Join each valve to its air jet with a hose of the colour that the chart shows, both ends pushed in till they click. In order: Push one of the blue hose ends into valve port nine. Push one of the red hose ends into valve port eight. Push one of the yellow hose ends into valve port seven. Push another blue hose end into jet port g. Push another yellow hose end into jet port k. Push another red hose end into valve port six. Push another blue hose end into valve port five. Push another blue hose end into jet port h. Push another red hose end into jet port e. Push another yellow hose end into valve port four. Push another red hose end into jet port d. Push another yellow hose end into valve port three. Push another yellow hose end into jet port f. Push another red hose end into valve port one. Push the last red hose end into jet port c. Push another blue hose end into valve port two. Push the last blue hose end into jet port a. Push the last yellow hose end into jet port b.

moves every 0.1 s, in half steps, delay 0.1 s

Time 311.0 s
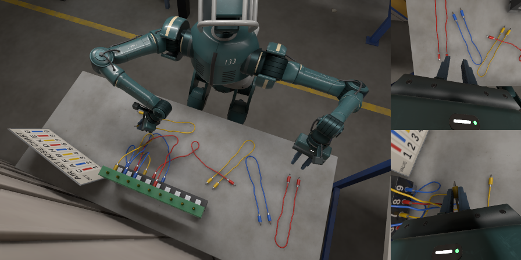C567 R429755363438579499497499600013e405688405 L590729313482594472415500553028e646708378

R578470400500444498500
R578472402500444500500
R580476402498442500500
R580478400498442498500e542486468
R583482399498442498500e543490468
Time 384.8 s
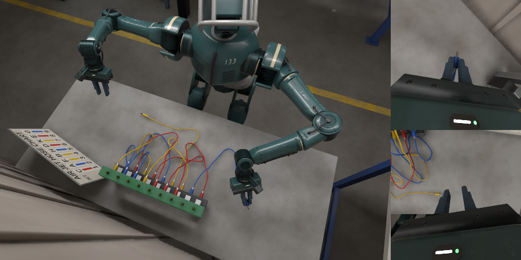C567 R391729393494594467402501520028e397706480 L543757283512581442402500480013e605693336

L385470541500546500500
L384472537500548500500
L383472531500548500500
L395480513500540500500
L415492484500528500500e447496489
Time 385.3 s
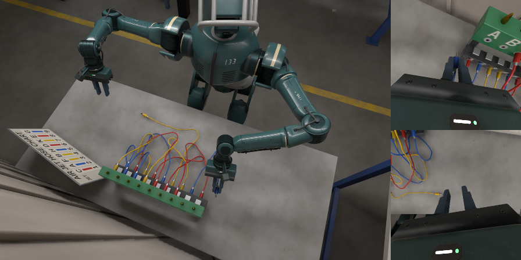C567 R391729393494594467402501520028e397707480 L512748293486581443403500524013e592689332

L444502466500516502500e457498493
L469506465e477506495
L488504477498502500500e486506497
L498502489
L500500498500500500500
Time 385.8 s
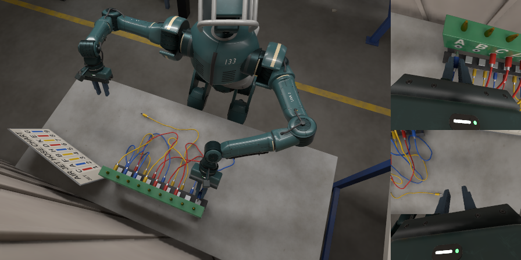C567 R391729393494594467402501520028e397706480 L498748287478581446407500537013e582689330

hold
hold
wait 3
L500500498
L497500495
L496502491
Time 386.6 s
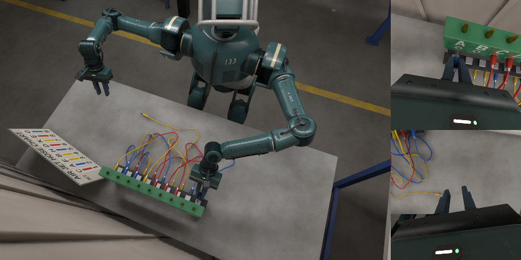C567 R391729393494594467402501520028e397706480 L498748286478581446407500537013e582689330

L496502489
L496500489
L494498489
L494500489498500500500
L496500489498500502500
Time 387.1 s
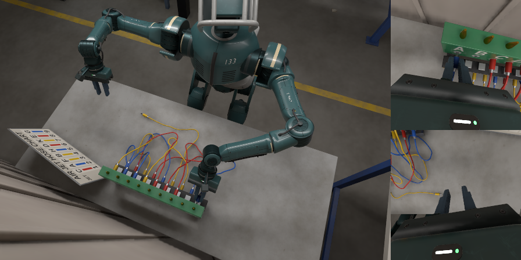C567 R391729393494594467402501520028e397706480 L497748284478581446407500537013e581690330

L497500487498500502500
L495498485
L494498482
L494498482496500501500
L492498478
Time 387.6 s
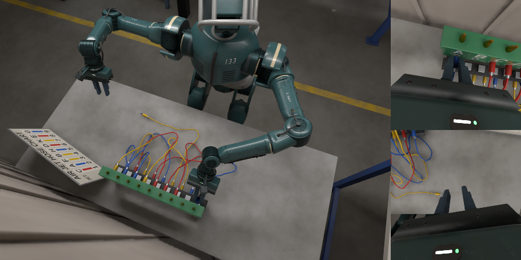C567 R391729393494594467402501520028e397706480 L496749282478581446407500537013e579690330

L491498476
L491498476495500503500
L491496474
L490496469
L489496465
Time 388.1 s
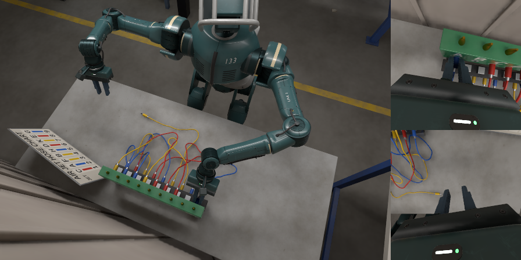C567 R392729393494594467402501520028e397706480 L496749281478581446407500537013e578691330

L487498463491500504500
L499504496500500500500
hold
hold
hold
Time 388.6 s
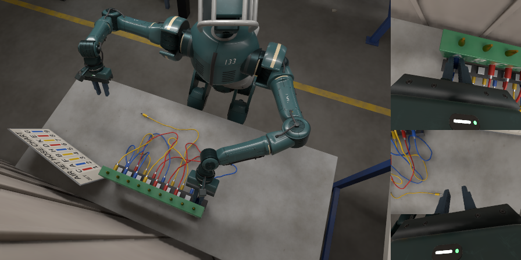C567 R391729393494594467402501520028e397706480 L495748281479582447407500537013e578691329

hold
hold
L498504498
L500504500
L500504502
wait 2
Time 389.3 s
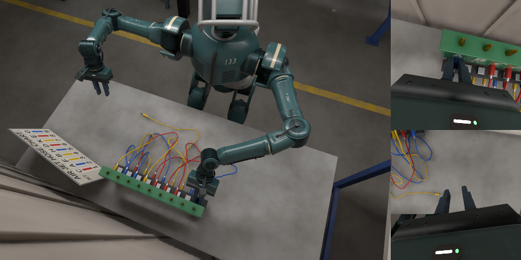C567 R391729393494594467402501520028e397706480 L495749281479581446407500537013e578691330

L500504502502502500516
hold
hold
hold
hold
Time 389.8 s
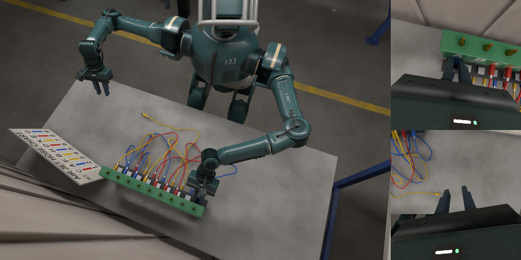C567 R391729393494594467402501520028e397706480 L495749281478582447407500537017e579691330

hold
L502496502
L505486513
L507474534500502500500
L498466569500512500500
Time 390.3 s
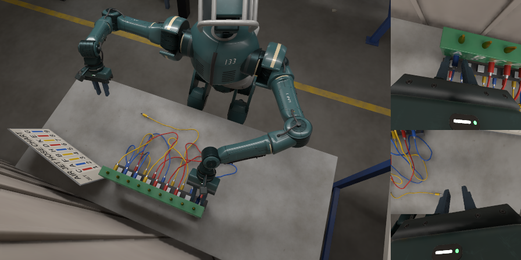C567 R391729393494594467402501520028e397706480 L496747283478582447407500538029e579691330

L479468598498526500500
L456486611498540500500e503480505
L437506614498548502500
L429518614498552502500
L427520613498554502500
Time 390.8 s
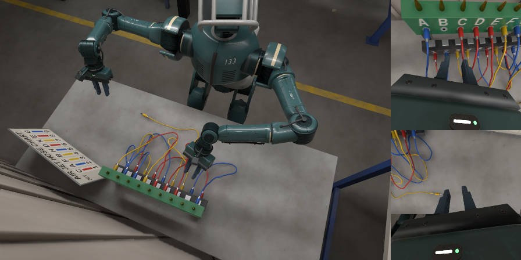C567 R391729393494594467402501520028e397706480 L486743310461580454424500565029e582686331

L425522613499554504500e460510496
L425524613499554504500
L427526611499554504500
L427526611499554504500
L426526611499556504500e434514504
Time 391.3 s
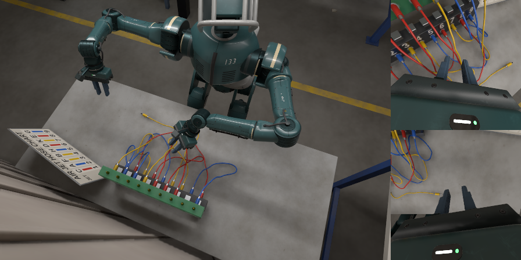C567 R391729393494594467402501520028e397706480 L467749340441578478464499593029e570690330

L427528611499556504500
L430530610499554504500
L430530610501552504500
L432532608501552504500
L432536608501552504500
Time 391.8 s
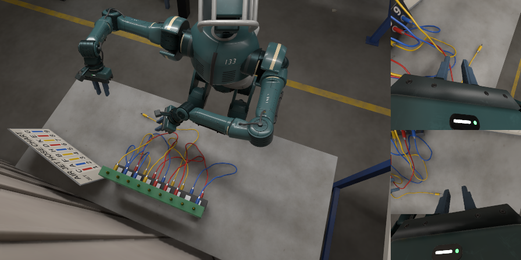C567 R391729393494594467402501520028e397706480 L447756370435575510514499599029e551696332

L433542604501552504500
L439550594500546502500
L455562568500532502500
L471566543502518502500
L484554517
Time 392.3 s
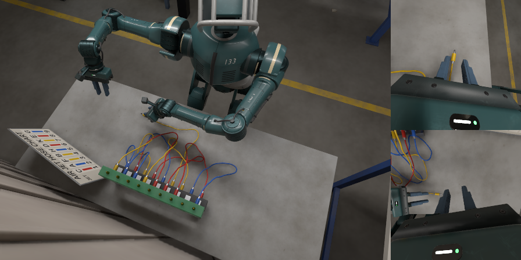C567 R391729393494594467402501520028e397706480 L432770394442573535551499586029e530708342

L493534505500502500500
L498516500
L500506498
hold
hold
hold
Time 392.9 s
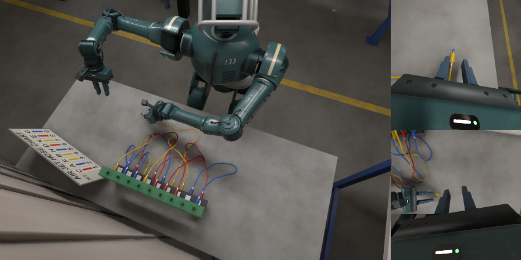C567 R391729393494594467402501520028e397706480 L431776395442573537553499585029e528715345

L494506499500496500500
L486512499498494500500e488496510
L481522502498494500500e480502516
L479530502498494502500
L485528503
L491520502
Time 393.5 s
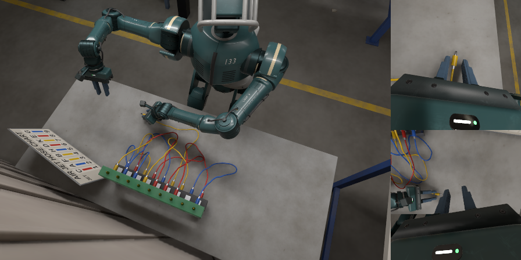C567 R391729393494594467402501520028e397706480 L427780395440573533549500587029e524716348

hold
hold
hold
L500500500500500500471
hold
hold
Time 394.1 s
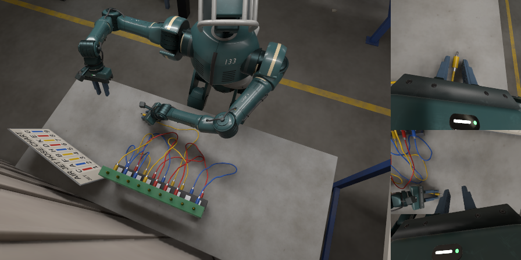C567 R391729393494594467402501520028e397706480 L426783396440573533548500588026e523717349

hold
hold
hold
L500498500
L503486496
L508466489
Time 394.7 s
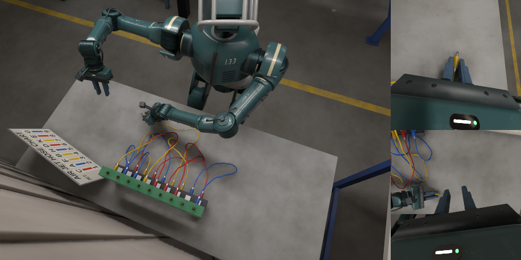C567 R391729393494594467402501520028e397706480 L426783396440573533548500588012e523717349

L518438475500496500500
L529418457500490498500
L542422437502476500500
L554440419502462500500
L560456408502454500500
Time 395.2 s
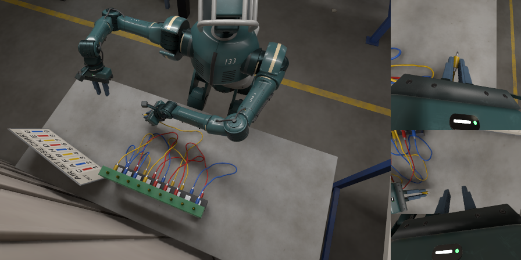C567 R391729393494594467402501520028e397706480 L434765384436573525536500593012e532706341

L563464403502450500500e579472464
L566470401500446500500e578482469
L566472401500446500500e575490475
L566476399500444500500e567494481
L569480398500444500500e562494487
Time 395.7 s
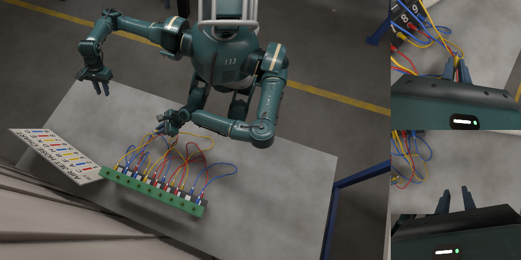C567 R391729393494594467402501520028e397706480 L451756358432573493489500599012e552699332

L570480398500444500500e559494490
L571480396500442500500e555492493
L573482397500442500500e552494495
L571482396500444500500e546494497
L571482396500446500500e539490500
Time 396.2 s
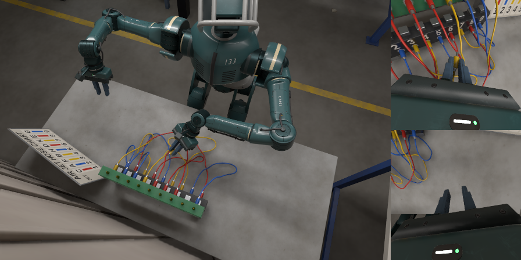C567 R391729393494594467402501520028e397706480 L470751330445573460441500580012e569697329

L569484396500446500500e533492501
L567484396500446500500e526490501
L561486396500450500500
L539494404500462500500
L513502417498476500500
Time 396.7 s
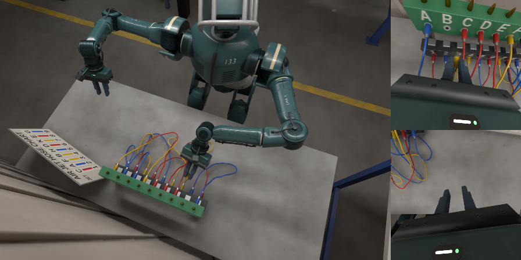C567 R391729393494594467402501520028e397706480 L487747303470573439410500544012e577695329

L498508440
L493506464
L495502485500500500500
hold
hold
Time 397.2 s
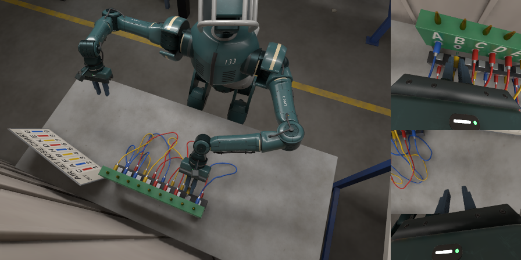C567 R391729393494594467402501520028e397706480 L487749291475573437407500537012e575697329

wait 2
L498500498
L498500491
L498500489
L498498489
L496498491
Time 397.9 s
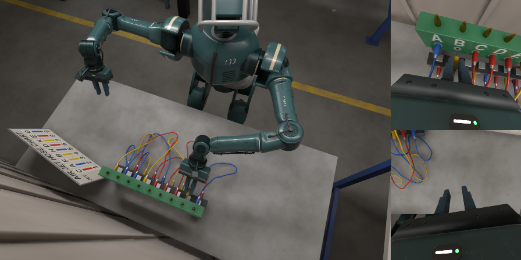C567 R391729393494594467402501520028e397706480 L487749290475573437407500537012e574697329

L494500489
L496500489
L496498489498500500500
L495498487498500502500
L493498486
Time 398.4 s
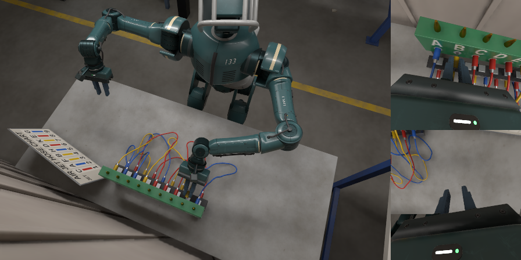C567 R391729393494594467402501520028e397706480 L486749288475573437407501537012e573697329

L491498484
L493498484496500501500
L492498482
L490498478495502503500
L489498475
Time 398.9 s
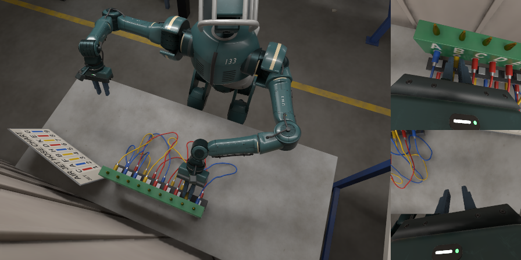C567 R392729393494594467402501520028e397706480 L486749286476573436407501537012e572697329

L489496475e492496500
L487496473493500503500e492498500
L486496468e492500500
L499504496500500500500
hold
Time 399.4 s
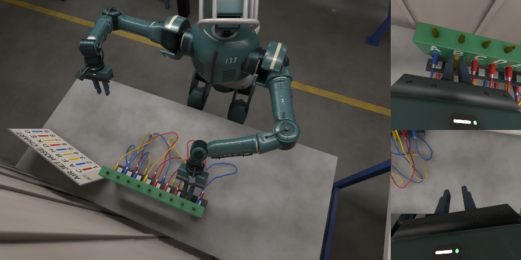C567 R392728393494594467402500520028e397706481 L485749285476574437407501537013e571697329

hold
L497504495500502500500
hold
hold
L498504500
L500504502
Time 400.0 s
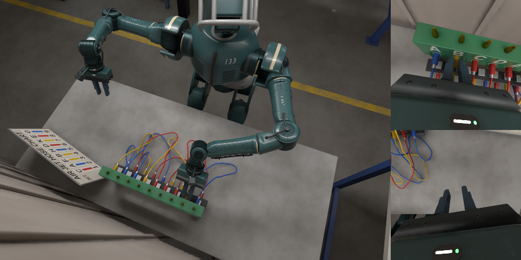C567 R391729393494594467402501520028e397706480 L485749285476574437407501537013e571697329

hold
hold
L500504502502500500516
hold
L500504502
hold
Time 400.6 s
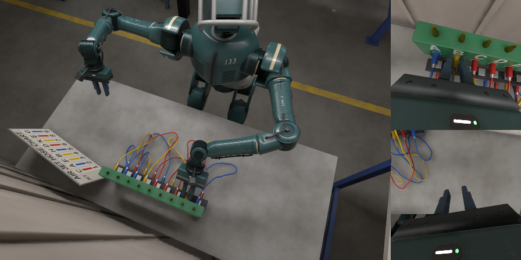C567 R391729393494594467402501520028e397706480 L485749285476574437407500537023e572697329

L502498502
L504490511
L512478523
L534462542502502498500
L559450551504502499500
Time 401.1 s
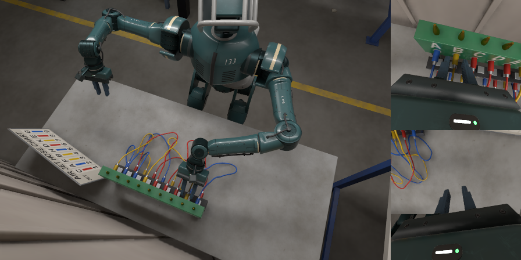C567 R391729393494594467402501520028e397706480 L486747288475574437407500537028e573696329

L582456546507502497500
L600472538511504496500
L610482529513506495500e608486529
L614484524513506495500e611492538
L614486522511504494500e607498545
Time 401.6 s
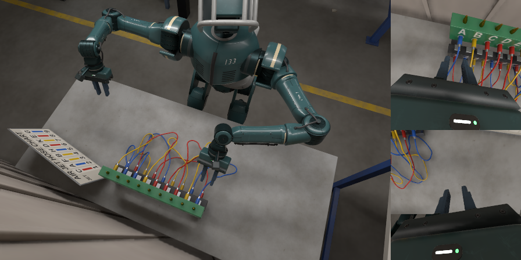C567 R391729393494594467402501520028e397706480 L508737299475579444409500540028e596690333

L614488520511504494500
R500500500 L615490518513506495500
L617490518514506493500
L617490518512504492500
L615490518511504494500
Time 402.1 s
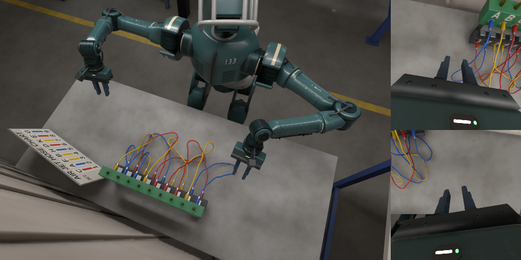C567 R391729393494594467402501520028e397706480 L539734305476585454411500545028e624693348

L615492516513506495500
L617492517514506493500
L617492517512506492500
L613490516512506492500
L603492516511504494500
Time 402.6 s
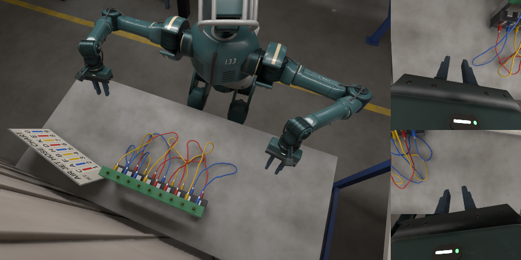C567 R391729393494594467402501520028e397706480 L569731310479591464413500550028e642700368

L589492513509504494500
L563494509
L540498506503500496500
L518500502502500498500
hold
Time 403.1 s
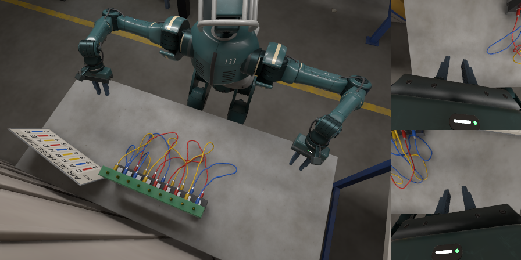C567 R391729393494594467402501520028e397706480 L589729313482594471415500553028e647704380

L500500500
hold
hold
hold
hold
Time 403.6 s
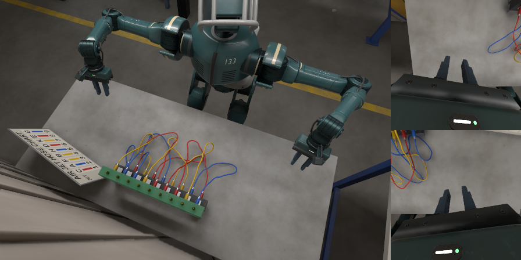C567 R391729393494594467402501520028e397706480 L590729313482594472415499553028e647704380

hold
hold
hold
hold
hold
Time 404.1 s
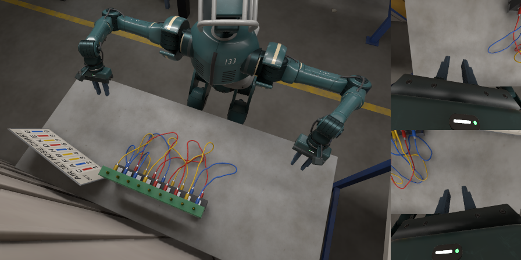C567 R391729393494594467402501520028e397706480 L590729313482594471415500553028e647704380

done
